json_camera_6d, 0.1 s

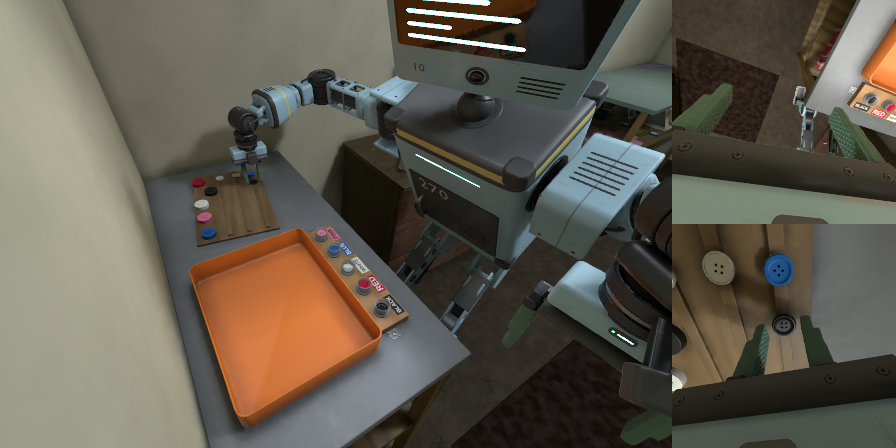R -291 -161 1093, -3 75 66, 87 -30 38, 37. L 244 162 327, -2 76 64, -62 -52 59, 110. Base. Camera 628, 3 -76 -65
{"right": {"position": [-0.291, -0.161, 1.093], "rotation": [-0.485, -0.583, 0.652, 0.874, -0.301, 0.381], "gripper": 0.037}, "left": {"position": [0.244, 0.162, 0.327], "rotation": [-0.784, 0.386, -0.486, -0.620, -0.517, 0.590], "gripper": 0.110}, "base": [0.000, 0.000, 0.000]}

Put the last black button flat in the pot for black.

{"right": {"position": [-0.291, -0.157, 1.097], "rotation": [-0.486, -0.583, 0.651, 0.874, -0.301, 0.382], "gripper": 0.037}, "left": {"position": [0.244, 0.162, 0.327], "rotation": [-0.784, 0.386, -0.486, -0.620, -0.517, 0.590], "gripper": 0.110}, "base": [0.000, 0.000, 0.000]}
